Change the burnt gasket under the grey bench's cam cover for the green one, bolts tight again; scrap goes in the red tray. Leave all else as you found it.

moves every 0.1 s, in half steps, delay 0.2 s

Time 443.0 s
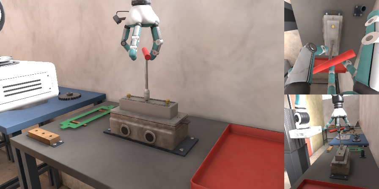C516 R499517423500600500600500506044t500470647i613464629m518525647r483524646l387463629e429399372

R505530498
hold
hold
hold
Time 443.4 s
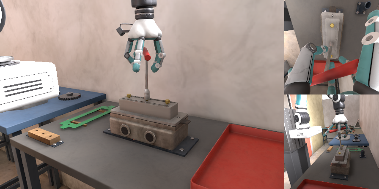C516 R501526423500600500600500506044t500470647i613464629m518525647r483524646l387463629e435401376

R501498490508500501500t500502500m499498500r501499500
R501498484515500501500t500505500m497495500r503496500
R501498485511500499500t500505500
Rt500505500m497495500r503496500
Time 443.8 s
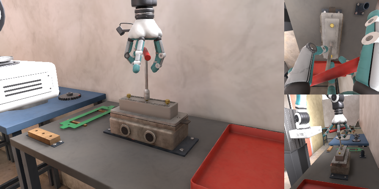C516 R501525422500600504600500506042t500471647i613464629m517524647r483524646l387463629e435401375

Rt500505500m496495500r503496500
Rt500505500m496495500r503496500
Rt500505500m496495500r503496500
Rt500505500m496495499r503496500
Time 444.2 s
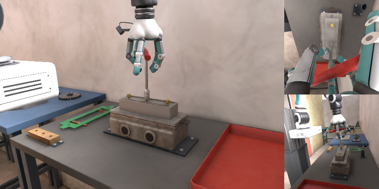C516 R501525421500600507600500506029t500478647i613464629m513518647r486519647l387463629e434400373

Rt500505500m496495499r503496500
Rt500505500m496495500r503496500
Rt500505500m497496500r503496500
Rt500505500m497496500r503495500
